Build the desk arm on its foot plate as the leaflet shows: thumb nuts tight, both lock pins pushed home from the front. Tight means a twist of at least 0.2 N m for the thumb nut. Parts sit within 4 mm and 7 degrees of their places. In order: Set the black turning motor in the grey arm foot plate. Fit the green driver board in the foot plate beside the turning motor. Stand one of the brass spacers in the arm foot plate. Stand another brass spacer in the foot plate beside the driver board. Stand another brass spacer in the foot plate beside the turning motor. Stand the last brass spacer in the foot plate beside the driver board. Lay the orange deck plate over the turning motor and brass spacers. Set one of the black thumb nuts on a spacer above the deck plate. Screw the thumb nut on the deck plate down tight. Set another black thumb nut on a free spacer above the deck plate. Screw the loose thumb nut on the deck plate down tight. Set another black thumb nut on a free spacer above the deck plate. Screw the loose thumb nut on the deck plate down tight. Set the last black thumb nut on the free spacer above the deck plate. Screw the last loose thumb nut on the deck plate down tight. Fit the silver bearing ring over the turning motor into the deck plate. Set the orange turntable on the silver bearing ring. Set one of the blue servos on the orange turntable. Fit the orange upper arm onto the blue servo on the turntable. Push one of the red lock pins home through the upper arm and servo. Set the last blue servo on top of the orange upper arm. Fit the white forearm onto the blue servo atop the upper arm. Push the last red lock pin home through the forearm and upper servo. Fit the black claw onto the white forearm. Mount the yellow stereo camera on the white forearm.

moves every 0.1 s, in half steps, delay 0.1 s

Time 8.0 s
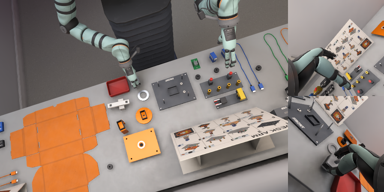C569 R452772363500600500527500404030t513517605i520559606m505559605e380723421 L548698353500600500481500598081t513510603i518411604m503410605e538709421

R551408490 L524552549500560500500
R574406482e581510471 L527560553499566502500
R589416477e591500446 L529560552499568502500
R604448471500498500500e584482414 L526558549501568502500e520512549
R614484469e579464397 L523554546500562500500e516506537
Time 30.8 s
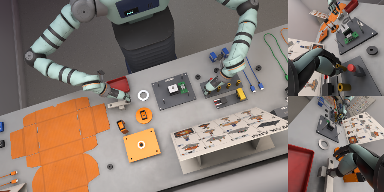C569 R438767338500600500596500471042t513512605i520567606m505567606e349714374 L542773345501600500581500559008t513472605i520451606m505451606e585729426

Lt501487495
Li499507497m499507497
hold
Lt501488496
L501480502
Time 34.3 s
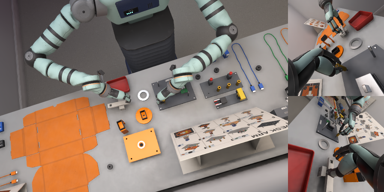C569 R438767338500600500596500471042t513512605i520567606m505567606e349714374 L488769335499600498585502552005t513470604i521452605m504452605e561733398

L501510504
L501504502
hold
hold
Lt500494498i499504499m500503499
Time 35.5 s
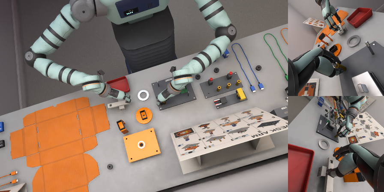C569 R438767338500600500596500471042t513512605i520567606m505567606e349714374 L488773335499600498585502552011t513473604i521449605m504449605e560734399

Lt500501500m500499500
Lt500501500i499499500m501499500
L501482502m501499500
L501458502t500501500
L516440506t500505500i500495500m500495500
L544434511500498500500
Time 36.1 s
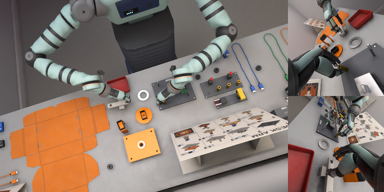C569 R438767338500600500596500471042t513512605i520567606m505567606e349714374 L488769335499600498585502552015t513474604i520447605m505447605e561732398

L575448517502496499500
L606474523502496499500
L624494528502496499500
L628498529502496499500
L628498527502496499500
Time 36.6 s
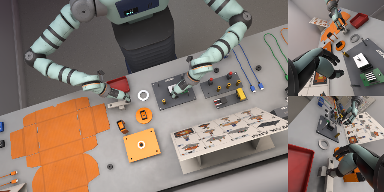C569 R438767338500600500596500471042t513512605i520567606m505567606e349714374 L511759339499600498584502555024t513479604i520442605m505442605e577724408

L628500527502496499500e544488569
L626500527504496499500
L623500526504496499500
L601506520
L562520514
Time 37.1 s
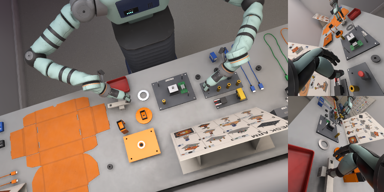C569 R438767338500600500596500471042t513512605i520567606m505567606e349714374 L545759346499600500581501558024t513479604i520442605m505442605e589719427

L529522507
L509510504499498498500
hold
L499496502
hold
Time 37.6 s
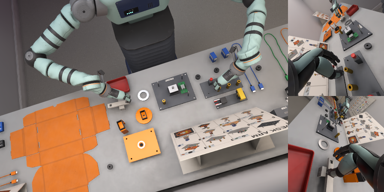C569 R438767338500600500596500471042t513512605i520567606m505567606e349714374 L554763348500600500581500559024t513479604i520442605m505442605e590720431

hold
L499512504502500499500
L499528504
L499536504
L499536504t500497500i500503500m500502500
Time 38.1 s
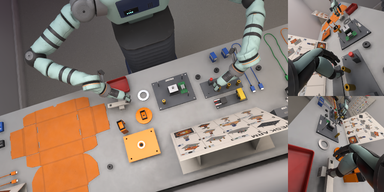C569 R438767338500600500596500471042t513512605i520567606m505567606e349714374 L554767348500600501581500559024t513479604i520442605m505442605e590722431

L499526502t500495500i500505500m500504500
L499516502t500495500i500505500m500504500
L499508502t500496500i500505500m500505500
Lt500496500i500505500m500505500
Lt500496500i500505500m500505500
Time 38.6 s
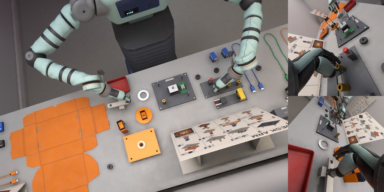C569 R438767338500600500596500471042t513512605i520567606m505567606e349714374 L554773349500600501581500559013t513473604i520448605m505448605e589725431

Lt500496500i500505500m500505500
Lt500501500i500506500m500501500
Lt500497499i499502499m500501499
Lt501491497i499502498m500503498
Lt501485496i499503498m500505498
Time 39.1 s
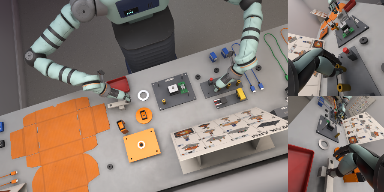C569 R438767338500600500596500471042t513512605i520567606m505567606e349714374 L554773349500600501581500559008t513473605i520453606m505451605e589725431

Lt501489497m500504499
Lt501491497m500504498
hold
Li498505498m500505497
hold
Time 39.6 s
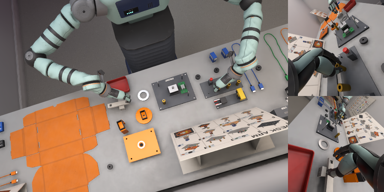C569 R438767338500600500596500471042t513512605i520567606m505567606e349714374 L554773349500600501581500559006t513470604i521452605m505451605e589725431

hold
Lt501490497
Li499505498
L499494502
Lm499505498
Lt501489496
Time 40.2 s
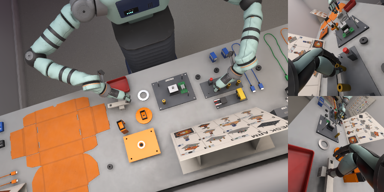C569 R438767338500600500596500471042t513512605i520567606m505567606e349714374 L554773349500600501581500559006t513470604i520452605m506451605e589725431

Li499506498
hold
R499486502 L498486501
R499466502 L498466501
R501442502 L488450501
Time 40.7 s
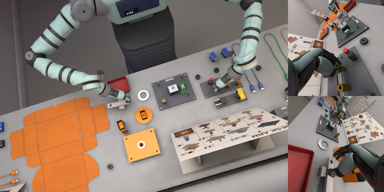C569 R438766338500600500596500471042t513512605i520567606m505567606e349713374 L554772349500600501581500559006t513470604i520452605m505451605e589725431

R501416502 L468442496500502500500t500492497i499505498
R501398502 L442442491500504500500t500493498
R499392502 L414452489500506500500
R498392501 L398458485501506502500t501491498
R500396500 L394460486501506502500t501490497
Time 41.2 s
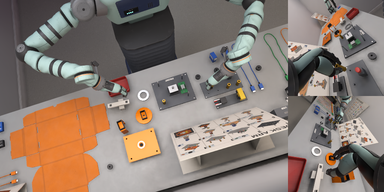C569 R438743338500600500596500471042t513512605i520567606m505567606e348699372 L541758347501600500582499557006t512471604i520453605m505451605e588719425

R501412502 L405468487500506500500t501488496i499505499
R501438502 L423482490498506501500t501487495i499506498m500505498
R501464502 L446500494m500506498
R501484502 L475518499t501488496
L492522502
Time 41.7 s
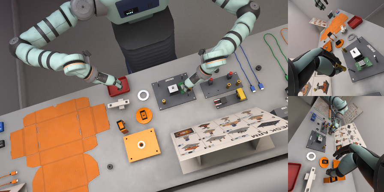C569 R438724338500600500596500471042t513512605i520567606m505567606e349690372 L518753343500600501585499553005t512469604i520452605m505451605e581719411

L501510502500502500500
hold
hold
L504502507493500504500
L507508511489500505500
